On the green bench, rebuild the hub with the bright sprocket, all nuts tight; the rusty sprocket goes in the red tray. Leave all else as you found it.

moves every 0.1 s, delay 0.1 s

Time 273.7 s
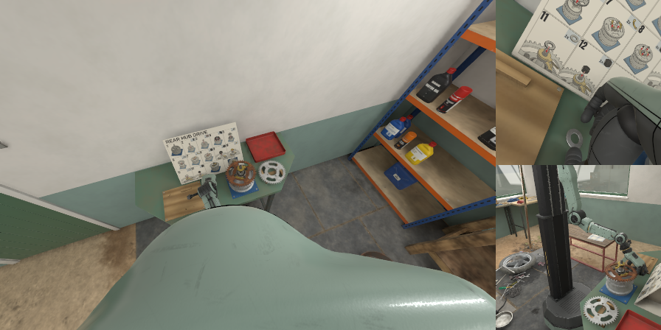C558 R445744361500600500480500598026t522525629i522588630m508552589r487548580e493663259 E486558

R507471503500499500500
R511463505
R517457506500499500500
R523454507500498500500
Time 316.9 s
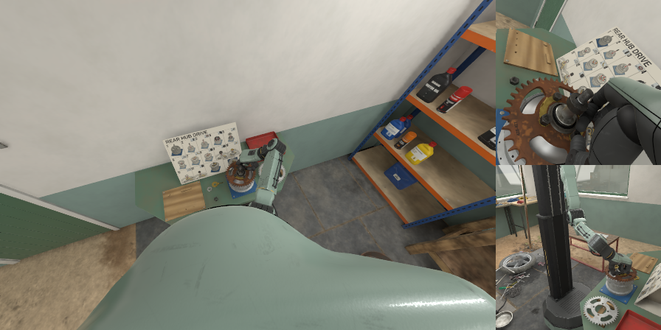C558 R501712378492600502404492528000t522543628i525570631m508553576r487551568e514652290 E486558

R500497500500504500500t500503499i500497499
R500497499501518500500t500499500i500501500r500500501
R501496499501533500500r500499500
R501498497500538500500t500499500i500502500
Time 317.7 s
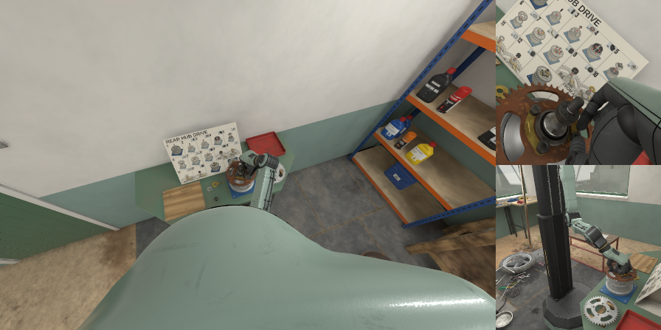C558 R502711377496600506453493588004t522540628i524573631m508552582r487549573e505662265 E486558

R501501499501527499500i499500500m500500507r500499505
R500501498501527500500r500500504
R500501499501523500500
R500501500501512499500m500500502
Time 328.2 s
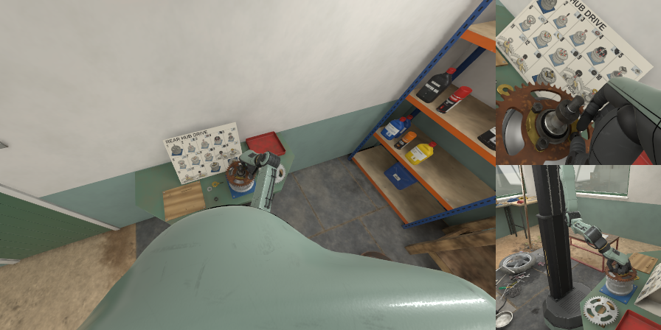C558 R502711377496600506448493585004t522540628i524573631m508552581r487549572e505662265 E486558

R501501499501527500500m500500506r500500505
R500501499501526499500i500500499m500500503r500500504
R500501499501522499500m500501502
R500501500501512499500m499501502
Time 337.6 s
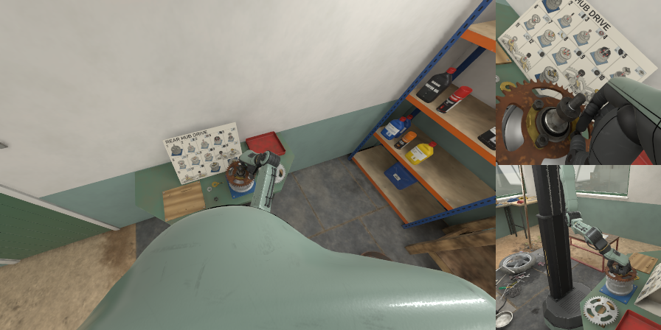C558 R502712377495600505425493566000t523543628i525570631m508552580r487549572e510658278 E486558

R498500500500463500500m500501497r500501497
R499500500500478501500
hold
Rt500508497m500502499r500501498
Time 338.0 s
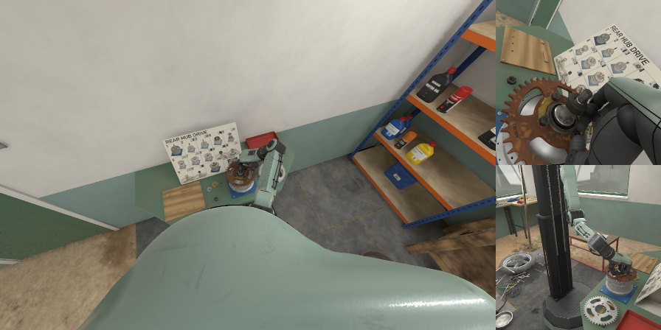C558 R501712377492600503405492529000t523542628i525570631m508553577r487550569e513652289 E486558

hold
R499500499499500499500t501506498i501494497m500501500r500501499
R499499500t500502499i500498499m500499500r500500501
R499498500500505498500t500499500i500501500m500498501r500499501
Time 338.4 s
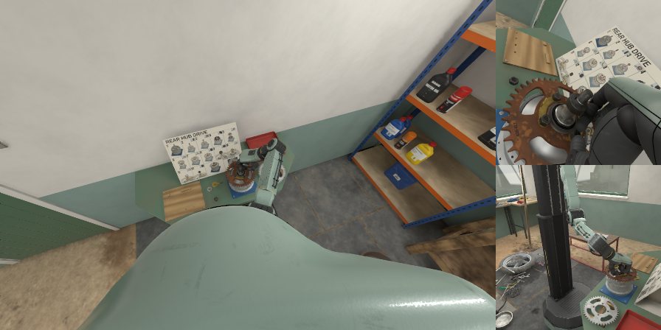C558 R501712377493600502404493528001t522542628i524570631m508554576r487551567e513652290 E486558

R500497499500520498500r500499501
R501497499500534499500t500499500i500502500
R501498498501538500500t501498500i500502500
R501499499501537500500i500503500m500500502r500499502
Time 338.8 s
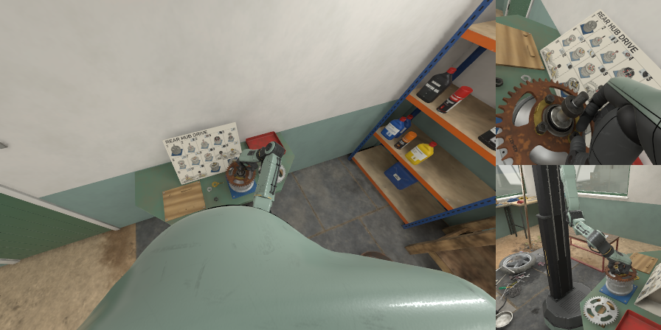C558 R502711377496600503420495559002t522541628i524571631m508552577r487550568e509658276 E486558

R501500500501535500500t500499500m500500507r500499506
R501501500501532500500m500500507r500499507
R501502499501530500500i499500500m500500508r500499507
R501502499501528499500t500499500m500500506r500499505
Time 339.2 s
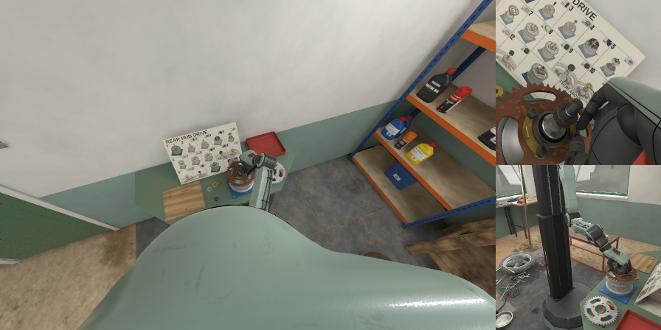C558 R502711377497600505459494591004t522540628i524574631m508552584r487549575e504662263 E486558

R500502499500527499500r500500504
R500501500501521499500r500500502
R500500500501510499500
R500500500m500500501
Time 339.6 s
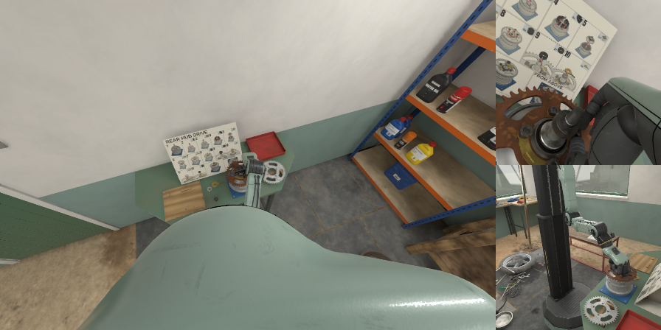C558 R502712377500600506492494600005t522539628i524574631m508552589r487549579e502663258 E486558

hold
hold
hold
R500500500500499500500t500501500i500498500
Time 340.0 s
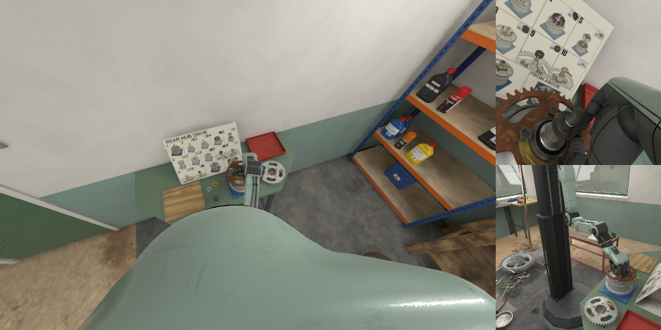C558 R502712377500600506493494600005t522539628i524574631m508552589r487548579e502663258 E486558

Rt500505500i501495500
R500500500500499500500i501495500
R500500500500497500500i501495500
R500500500500492500500t500500499i500498499
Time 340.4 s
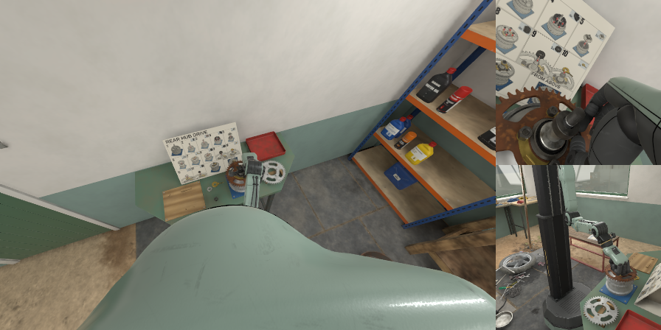C558 R502712377500600506490494599000t522542629i524570632m508552589r487548579e502663259 E486558

R500501500500487500500t500502498i500496497m500500498r500500498
R500501501500480500500t500503498m500500496r500500496
R500500501499474501500t500505498i501494497
R499500501500471501500i501493497m500500496r500500496
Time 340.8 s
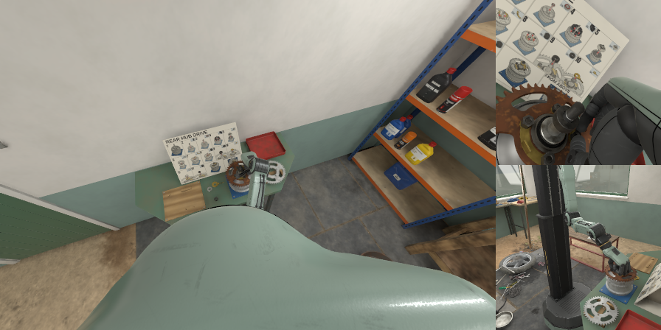C558 R502712377498600505461494592000t522542628i524570631m508552586r487549576e504662264 E486558

R499500501500469500500t500506498m500500496r500500497
R499500501500466500500t501507497i502492496m500500496r500500497
R499500501500464500500m500500496r500501497
R499500501500461500500t501508497i502491496m500500496r500501497
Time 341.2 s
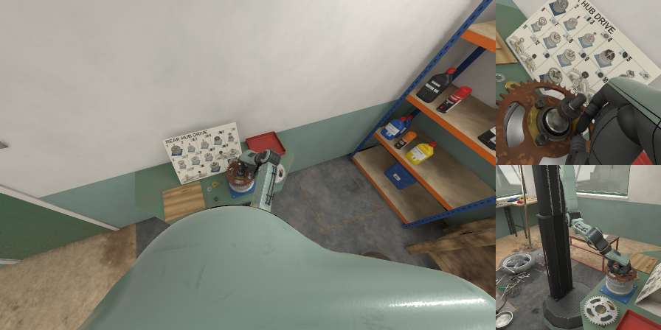C558 R502712378496600504421494561000t522542628i525569631m508552581r487549572e509658277 E486558

R498500500499462500500
R499500500499476500500t501509496i501491495m500501497r500501498
hold
Rm500501498r500501498
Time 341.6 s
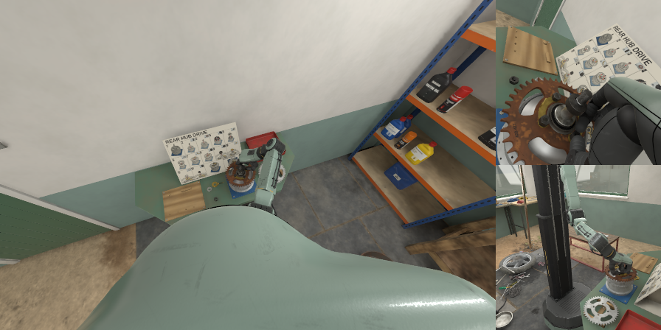C558 R501712377494600502404494528000t522542629i524569631m508553577r487550569e513652290 E486558

hold
Rt501507497i501493496r500501499
R500499500500500499500t500502499i500498499r500500501
R500498500500503498500t500499500i500501500m500500501
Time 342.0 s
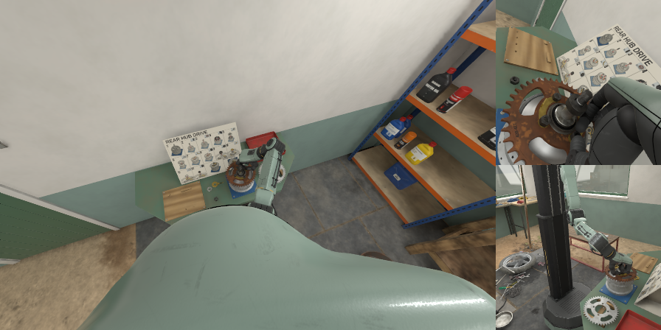C558 R501712377495600501404495529000t522542629i524569631m508553576r487551568e513652290 E486558

R500497500500518499500
R501497499500534500500t500498500i500501500
R501498498500538500500i500502500
R501499498501537500500t500497500i499504500m500499503r500499503
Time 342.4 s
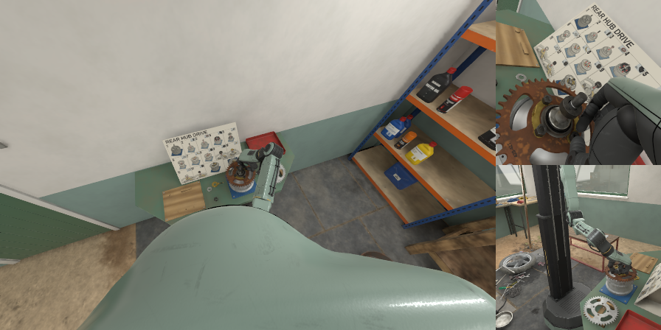C558 R502711377497600502423496564003t522540629i524571631m508553577r487551569e509658277 E486558

R501501499501536500500t500499500m500499507r500498506
R501502500501534499500i500502499m500500507r500498507
R500501500501530499500m499500507r500499506
R500501499501528500500m499500506r500500504
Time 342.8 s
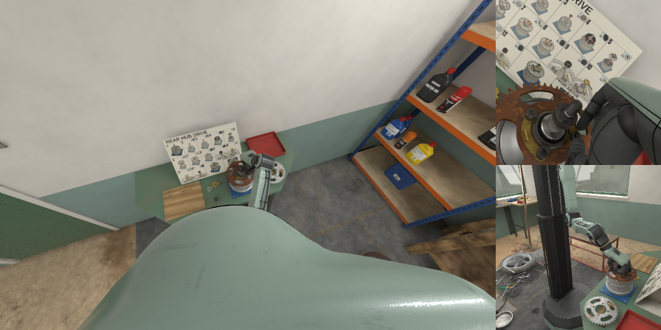C558 R502711377499600504464496593005t522539629i524574631m508553585r487548577e504662264 E486558

R500502499500528500500r500500503
R500502499500520500500m500500502
R500501500501509499500
Ri500499500
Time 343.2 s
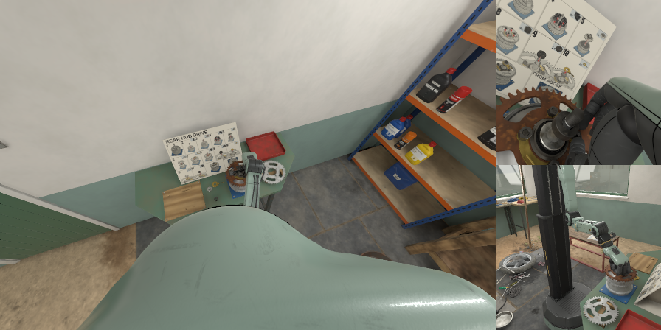C558 R502712377500600504493496600005t522539629i524574630m508552589r487548579e502663259 E486558

Rm500500501
hold
R500500500500499500500t500503500i500497500
Rt500505500i500495500
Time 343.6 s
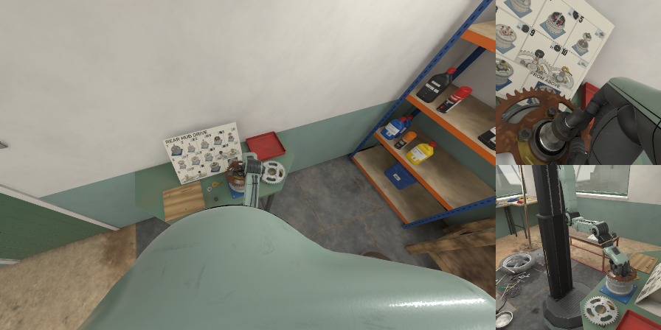C558 R502712377500600505492495600004t522540629i524573631m508552590r487548579e502663259 E486558

R500500500500499500500
R500500500500498500500t500499500i500495500
R500500500500494500500t500500499i500498499
R500500500500489500500t501503498i501496498m500500498r500500498
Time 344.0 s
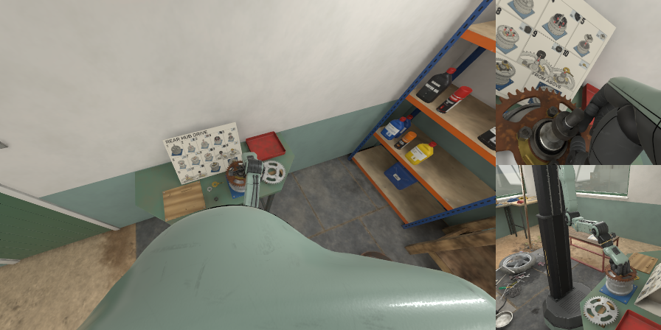C558 R502712377500600505488495599000t522541629i524569631m508552590r487548579e502663260 E486558

R500501500499483500500i501496497m500500496r500500496
R500500500499476500500t501505498i501494497
R499500501500472500500m500500496r500500496
R499500501500470501500t500506498i501493497m500500496r500500497
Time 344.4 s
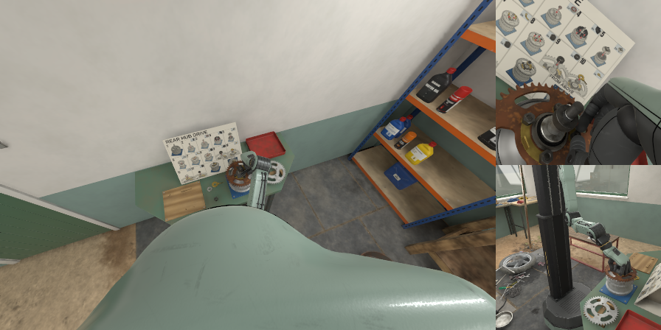C558 R502712377499600504455496589000t523542628i524569631m508552585r487548575e505661266 E486558

R499500501500467501500t500507497i501493496m500500496r500500497
R499501501500465500500i502492496m500500496r500501497
R499501501500462500500t501508496i502491495m500500496r500501497
R498500501499460500500t501509496
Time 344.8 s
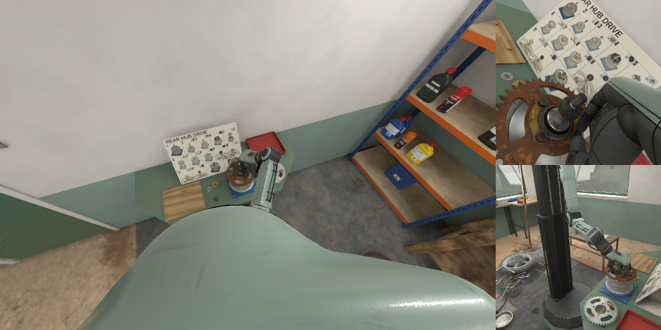C558 R502712378497600503416496554000t522542628i525569631m508552580r487549571e510656281 E486558

R499500500499470500500m500501497r500501498
R499500500500487500500
Rm500501498r500501498
R499500500500500500500
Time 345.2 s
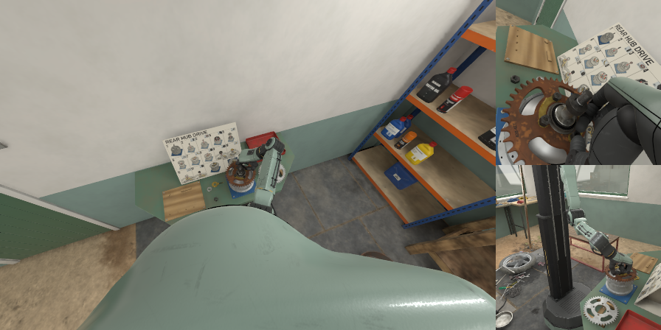C558 R501712377496600502404496529000t522542628i525569631m508553577r487550569e513652290 E486558

Rm500501499r499501498
hold
R499499500500501499500t501504498i501496498r500501500
R499498500500501498500t500499500i499500500m500499500r501499501
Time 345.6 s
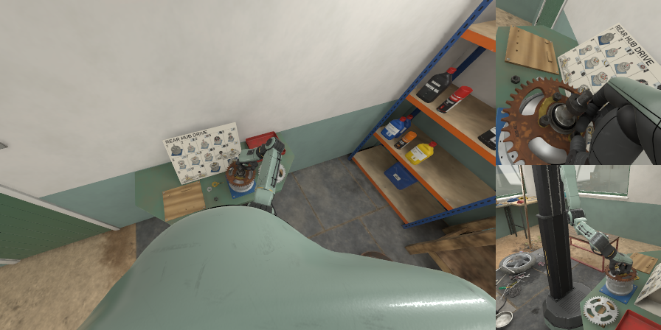C558 R501712377496600501404496529001t522542629i525569631m508554576r486551567e512652290 E486558

R500497500500511499500i500501500
R501497500500528499500t500499500
R501498498500538499500t500499500i500502500
R501499498500538500500t500497500i499504500m500499505r500499504
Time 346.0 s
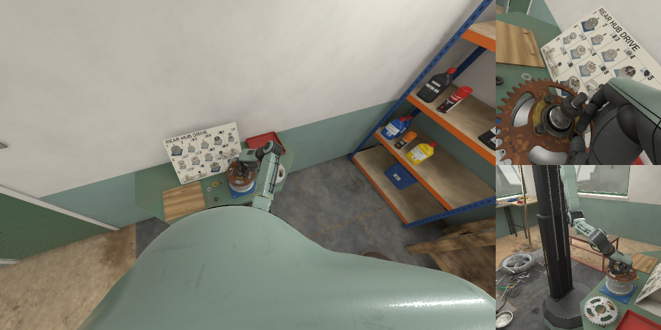C558 R501711377498600501420498560002t522541629i525570631m508553576r487550568e509657279 E486558

R501500499501536500500t500498500m500499508r500499506
R501501500501535500500t500499500m500499509r500498507
R501502500501532500500m500500507r500499507
R501502499501529499500m500500503
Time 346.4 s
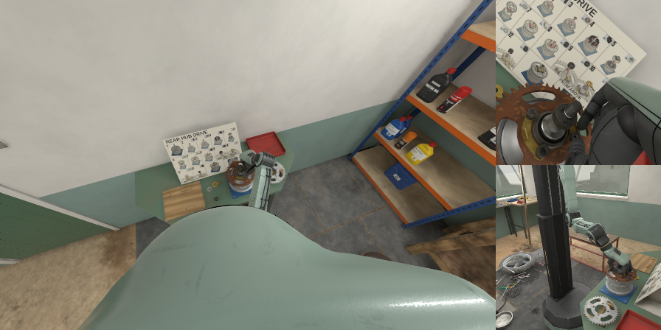C558 R502711377498600502461497592005t522539629i524574631m508552586r487548576e505662266 E486558

R501502499500528499500m500500503r500500503
R500502499500524500500i500499499m500501503
R500501500501513499500
hold
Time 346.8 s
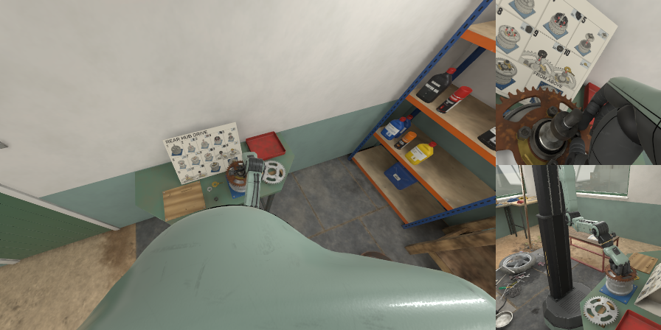C558 R502712377500600503493497600005t522539629i524574631m508552589r487548579e502663260 E486558

hold
R500500500r500500501
Rt500502500i500497500
R499500500500499500500t500505500i500495500
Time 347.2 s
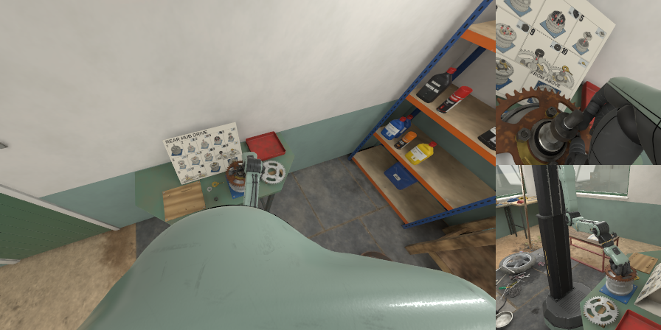C558 R502712377500600503493497600005t522539629i524573630m508553589r487548580e502663260 E486558

R500500500500498500500
R500500500500498500500t500504500i501495500
R500500500500496500500t500500499i500499499
R500501501500491500500t501503497i501496497m500500498r500500498
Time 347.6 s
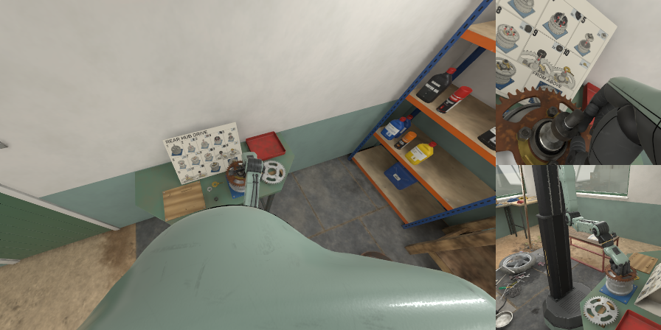C558 R502711377500600503489497599000t522542629i524570632m508553590r487548580e502663261 E486558

R500501501500485500500t501506496i501493495m500499496r500500496
R499500501499477500500t501508496i502492496
R499500501499472501500i502491496m500500496r500500496
R499500501500470501500m500500496r500500497
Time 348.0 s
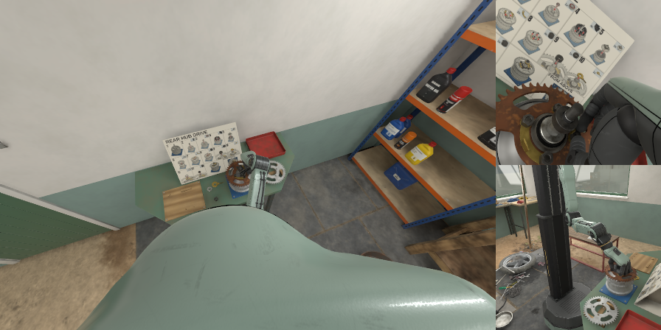C558 R502712377499600502457498590000t523542628i525569630m508552585r487548576e505661266 E486558

R499500500500468500500m500500496r500500497
R498500500500465500500t500509496m500500496r500500497
R498501500500463500500
R498501500499460500500m500500496r500501497
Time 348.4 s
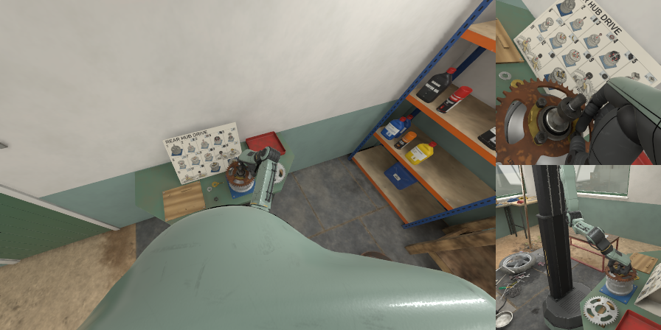C558 R501712378498600502418497557000t522542628i525569631m508552580r487548572e510657280 E486558

R499500500499467500500
R499500500500483500500
Rm500501498r499501498
hold
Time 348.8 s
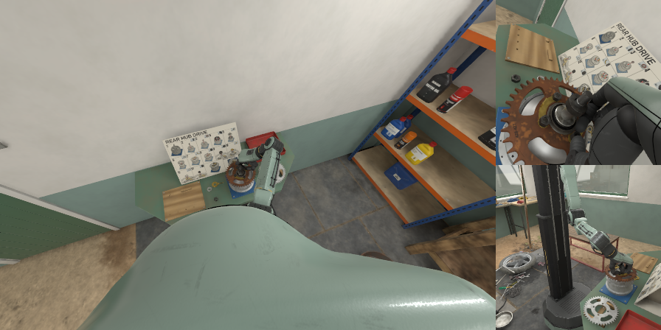C558 R501712377497600501404497528000t522542628i525569631m508553577r487550569e512652290 E486558

hold
R500499500500501499500t501505498i501495497
R500498500499504498500t500501500i500499500m500500501r501500501
R500497500499519499500t500499500i500501500
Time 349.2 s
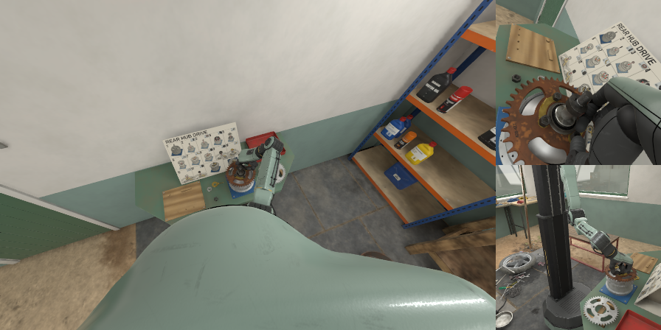C558 R501711377499600500405499530001t522542629i525569631m508553576r486550568e512652289 E486558

R501496500500534499500
R501498498501538499500t500499499i500502500
R501499499501537500500t500498500i499504500m500499502r500499502
R501500500501536500500m500499506r500498506
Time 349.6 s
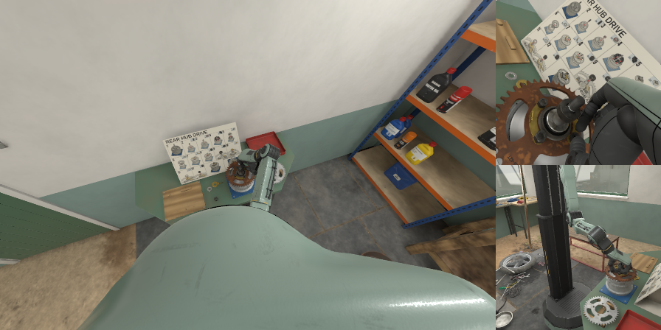C558 R502711378499600500433499574003t522540628i525571631m508553577r487550570e508659275 E486558

R501501500501534500500t500499500m500500507r500499507
R501502500501531500500m500500507r500500507
R501502499501529499500m500500506
R501502499501528499500m500500505r500500503
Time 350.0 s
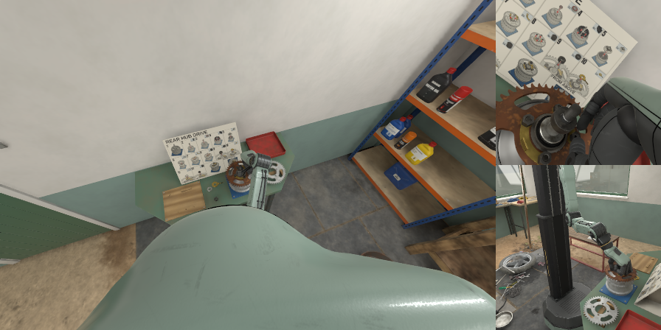C558 R502711377499600501475499597005t522539628i524574631m508552586r487549578e503662264 E486558

R500501499501520499500
R500500500
R500500501500502500500
hold
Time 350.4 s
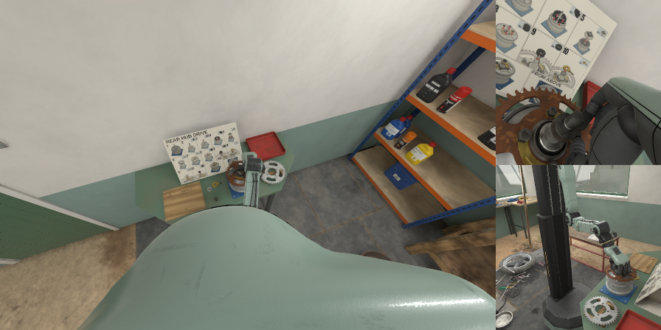C558 R502712377500600501493499600005t522539628i524574631m508552589r487549579e502663261 E486558

R500500500
Ri500499499
R500500499500499500500t500504500i500495499
Rt500505500i500495500
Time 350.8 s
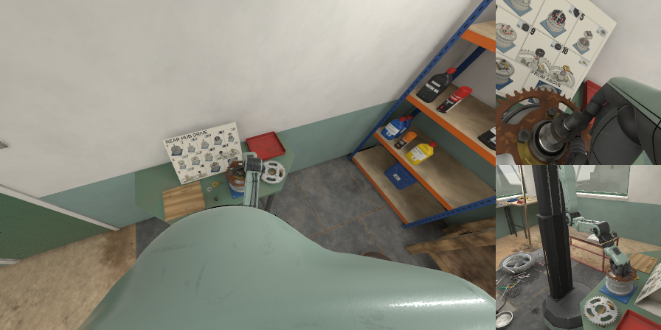C558 R502712377500600501492499600004t522540628i524572630m508552589r487549579e502663261 E486558

R500500500500498500500i500495500
Rt500499500i500499500
R500500501500494500500t501502498i501497498m500500499r500500499
R500500501500488500500t501506496i501494496m500500496r500500496
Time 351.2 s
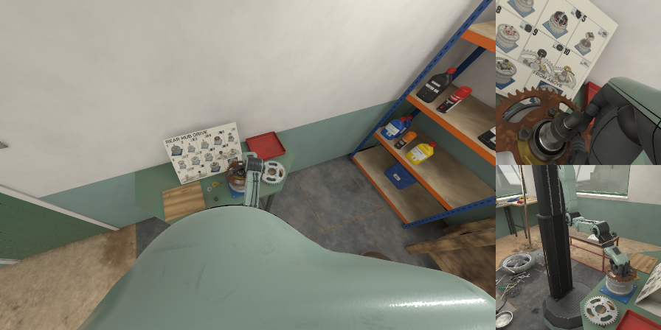C558 R502712377500600501487499599001t522541629i524570631m508552589r487549579e502662262 E486558

R500500500500481500500t501508496i501492496
R499500500500475500500m500500496r500500496
R499500501500472500500t501508497i502491496m500500496r500500497
R499500501500469500500m500500496r500500497
